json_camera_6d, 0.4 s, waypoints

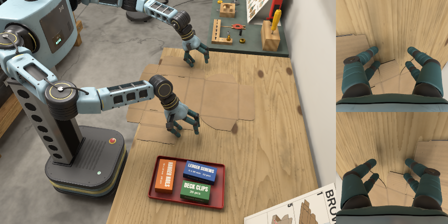R 73 66 1028, 44 68 58, -87 18 46, 59, tips 19 -40 131, 19 35 131, -19 35 131, -19 -39 131. L 152 -251 1323, 44 69 58, 87 -15 -48, 60, tips 19 40 131, 19 -36 132, -19 -36 132, -19 40 131. Base. Camera 1675, -2 -69 -73
{"right": {"position": [0.073, 0.066, 1.028], "rotation": [-0.209, 0.712, -0.670, -0.871, 0.175, 0.459], "gripper": 0.059, "thumb": [0.019, -0.040, 0.131], "index": [0.019, 0.035, 0.131], "middle": [-0.019, 0.035, 0.131], "ring": [-0.019, -0.039, 0.131]}, "left": {"position": [0.152, -0.251, 1.323], "rotation": [0.243, -0.709, 0.662, 0.866, -0.148, -0.477], "gripper": 0.060, "thumb": [0.019, 0.040, 0.131], "index": [0.019, -0.036, 0.132], "middle": [-0.019, -0.036, 0.132], "ring": [-0.019, 0.040, 0.131]}, "base": [0.000, 0.000, 0.000]}

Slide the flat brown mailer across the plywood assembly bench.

{"right": {"position": [0.029, 0.054, 1.041], "rotation": [-0.201, 0.718, -0.666, -0.873, 0.177, 0.454], "gripper": 0.066, "thumb": [0.019, -0.040, 0.131], "index": [0.019, 0.043, 0.131], "middle": [-0.019, 0.044, 0.131], "ring": [-0.019, -0.040, 0.131]}, "left": {"position": [0.108, -0.262, 1.337], "rotation": [0.244, -0.710, 0.661, 0.864, -0.151, -0.481], "gripper": 0.067, "thumb": [0.019, 0.040, 0.131], "index": [0.019, -0.043, 0.130], "middle": [-0.019, -0.043, 0.131], "ring": [-0.019, 0.040, 0.131]}, "base": [0.000, 0.000, 0.000]}
